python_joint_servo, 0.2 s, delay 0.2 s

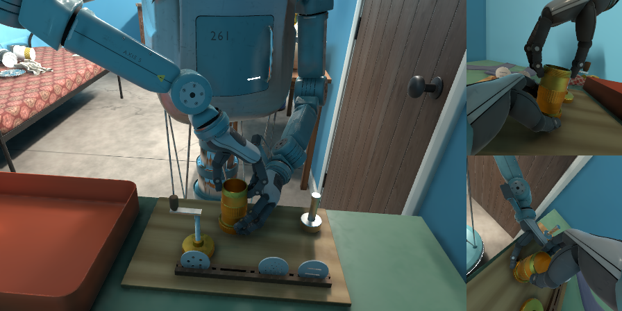R joints 97 37 -125 113 66 -28 17, 397 -95 109, -3 -10 -99, 34 94 -10, 47, tips 15 16 124, 22 78 126, 4 78 126. L joints 8 9 -44 84 57 -10 10, 395 -91 28, 3 -85 -53, -97 9 -21, 59, tips 19 -15 125, 21 -91 125, 4 -85 127. Torso joints 338. Base. Camera 881 -296 490, -80 32 -51, 35 93 3
right.servo_j([1.688, 0.651, -2.175, 1.970, 1.145, -0.492, 0.295])
right.gripper.move(0.047)
right.move_thumb(0.015, 0.016, 0.124)
right.move_index(0.022, 0.078, 0.126)
right.move_middle(0.004, 0.078, 0.126)
left.servo_j([0.147, 0.164, -0.772, 1.460, 0.993, -0.170, 0.167])
left.gripper.move(0.059)
left.move_thumb(0.019, -0.015, 0.125)
left.move_index(0.021, -0.091, 0.125)
left.move_middle(0.004, -0.085, 0.127)
torso.move(0.338)
base.move(0.000, 0.000, 0.000)

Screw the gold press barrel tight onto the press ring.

right.servo_j([1.419, 0.682, -1.898, 2.122, 0.593, -1.057, 1.265])
right.gripper.move(0.032)
right.move_thumb(0.015, 0.031, 0.122)
right.move_index(0.021, 0.067, 0.124)
right.move_middle(0.005, 0.072, 0.124)
left.servo_j([0.147, 0.163, -0.771, 1.458, 0.992, -0.169, 0.166])
left.gripper.move(0.044)
left.move_thumb(0.018, -0.030, 0.123)
left.move_index(0.022, -0.091, 0.125)
left.move_middle(0.004, -0.070, 0.125)
